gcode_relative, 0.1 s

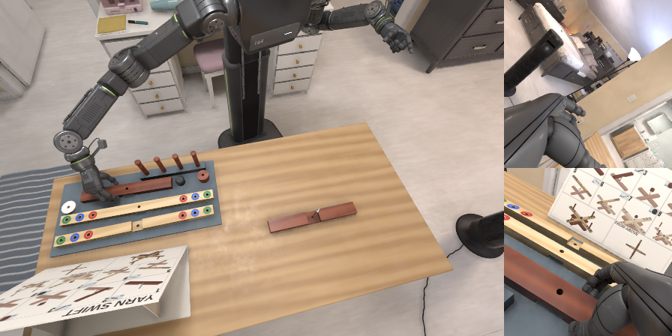R 306 -708 30, 8 27 -96, 96 -28 0, 41, tips 13 13 105, 20 67 106, 5 66 105, -8 34 55, -18 32 50. L 351 364 269, 67 -75 3, -74 -65 19, 61, tips 13 11 103, 13 -89 104, 5 -37 62, -8 -34 56, -18 -33 50. Base. Camera 799 -442 767, -43 23 -88, 45 89 1

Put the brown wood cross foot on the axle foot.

T1 G91 G1 X0.0 Y0.0 Z0.0 A0.0 B0.0 C0.0 S21.2
T1 M100 (thumb) 0.0 3.2 0.1
T1 M100 (index) 0.0 -4.2 0.1
T2 G91 G1 X0.0 Y0.0 Z0.0 A0.0 B0.0 C0.0 S60.4
